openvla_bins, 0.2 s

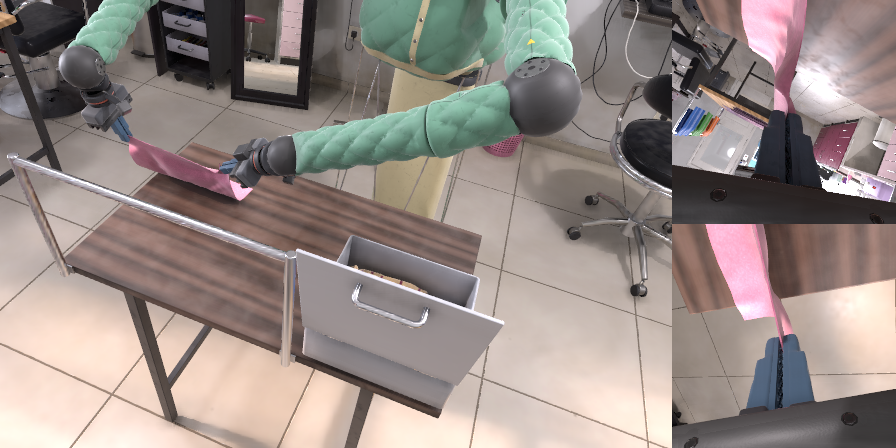R -522 -220 1208, 8 54 84, -36 80 -48, 2. L -260 -134 1161, -76 4 64, -36 80 -48, 2. Camera 1653, 10 -72 -69

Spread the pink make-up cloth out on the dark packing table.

123 140 125 134 130 127 10 124 141 125 134 131 126 9
